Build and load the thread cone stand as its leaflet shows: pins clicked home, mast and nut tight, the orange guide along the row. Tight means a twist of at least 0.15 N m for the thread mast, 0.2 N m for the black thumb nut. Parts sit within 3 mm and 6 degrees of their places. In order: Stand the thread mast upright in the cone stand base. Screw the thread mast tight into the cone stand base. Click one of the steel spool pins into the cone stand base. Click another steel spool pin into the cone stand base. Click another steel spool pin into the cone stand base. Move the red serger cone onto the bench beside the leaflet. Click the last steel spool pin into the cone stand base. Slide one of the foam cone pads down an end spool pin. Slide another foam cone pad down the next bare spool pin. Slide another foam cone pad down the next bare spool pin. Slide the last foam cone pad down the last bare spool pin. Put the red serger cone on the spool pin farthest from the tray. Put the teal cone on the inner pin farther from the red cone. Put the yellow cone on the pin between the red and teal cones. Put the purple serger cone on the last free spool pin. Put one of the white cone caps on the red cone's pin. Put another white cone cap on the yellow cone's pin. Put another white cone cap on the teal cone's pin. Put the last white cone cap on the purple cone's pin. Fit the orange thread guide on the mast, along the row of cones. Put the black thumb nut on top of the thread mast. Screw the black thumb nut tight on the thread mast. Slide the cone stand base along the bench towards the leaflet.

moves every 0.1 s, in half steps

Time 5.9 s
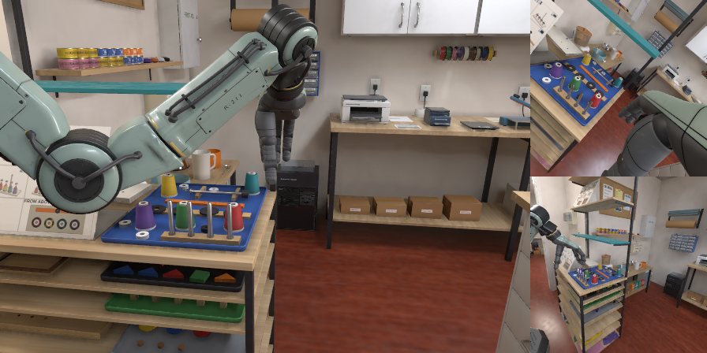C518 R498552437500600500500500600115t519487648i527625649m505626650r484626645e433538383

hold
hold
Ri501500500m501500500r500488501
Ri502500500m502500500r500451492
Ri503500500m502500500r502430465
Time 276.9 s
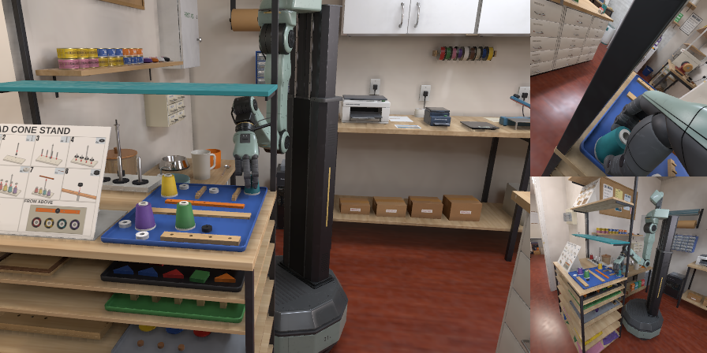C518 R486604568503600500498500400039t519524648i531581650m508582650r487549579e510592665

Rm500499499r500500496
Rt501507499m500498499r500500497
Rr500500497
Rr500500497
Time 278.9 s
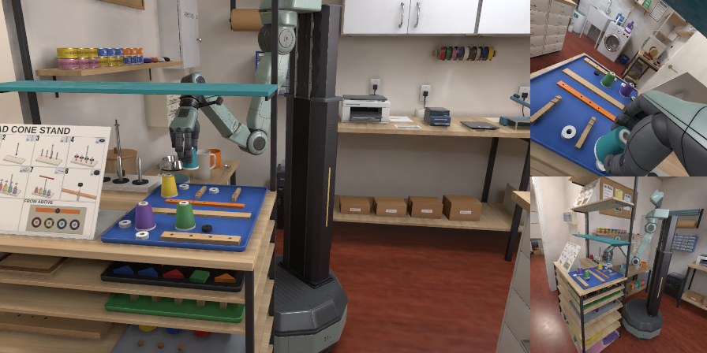C518 R431584579502600496477496403038t519525649i531582650m508582650r486551567e486588647

R407464516494514502500
R407464514492514503500
R407466512492514503500
R407468514494514500500
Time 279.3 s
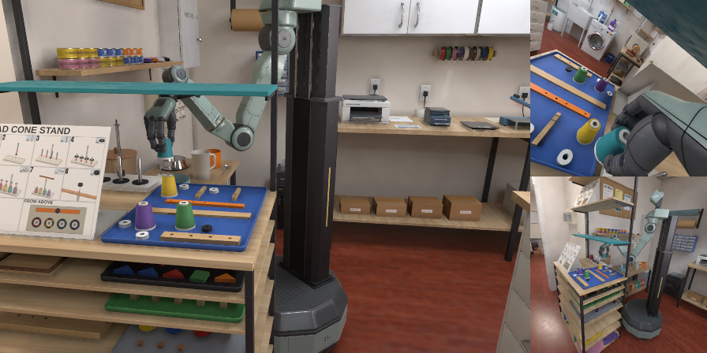C518 R410576582501599490467491406038t519525649i531582650m508582650r486551567e472583645

R407472512496516500500
R403478512500516500500
R400490510504516500500
R402498508508516499500
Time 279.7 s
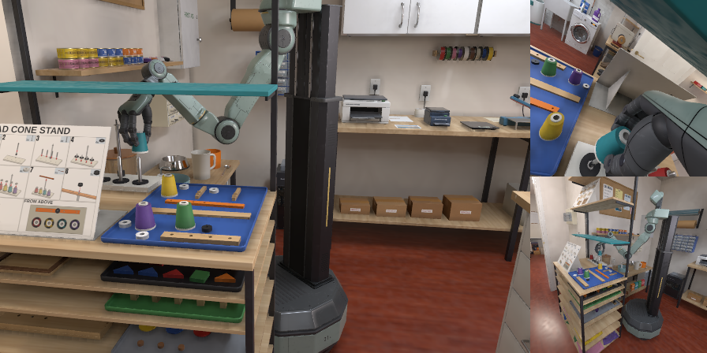C518 R391573585501600490457492410038t519525649i531582650m508582650r486551567e458576643

R406504506510514497500
R414508505510512497500
R440514505508510499500
R468518503504506502500
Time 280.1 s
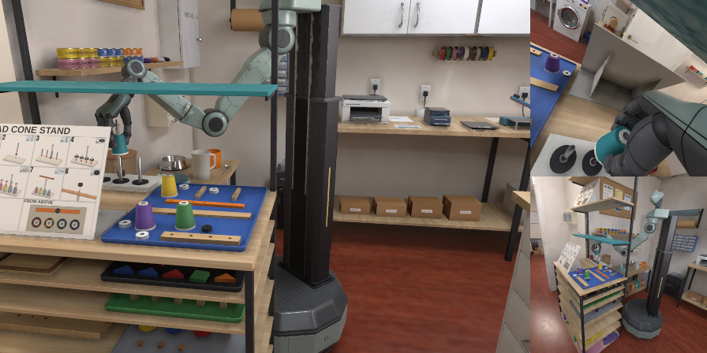C518 R372575586504600497449500414038t519525649i531582650m508582650r486551567e447568641

R490514499502502502500
hold
R500500500
hold
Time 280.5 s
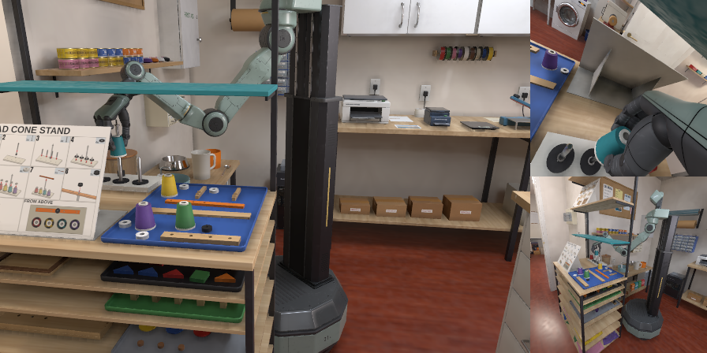C518 R371576586503600498448500414038t519525649i531582650m508582650r486551567e447568641

R500502500500502500500
R500506500500508500500
R500514500500514502500
R502522500498524500500
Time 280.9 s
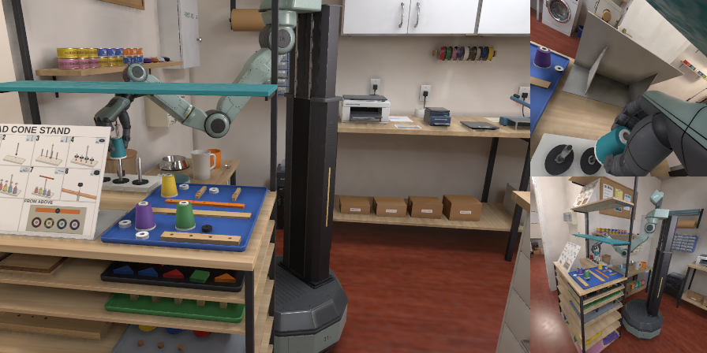C518 R371579586503600497441500419038t519525649i531582650m508582650r486551567e449569641

R502530502498532500500
R500534500500536500500
R500538500502536500500
R500542500502534502500
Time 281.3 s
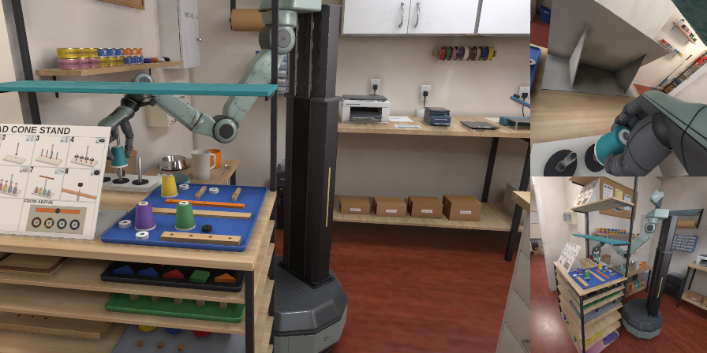C518 R371586587503600497424500436038t519525649i531582650m508582650r486551567e456574641

R502546500500532502500
R502546500500524500500
R502540500500514500500
R500532500500508502500
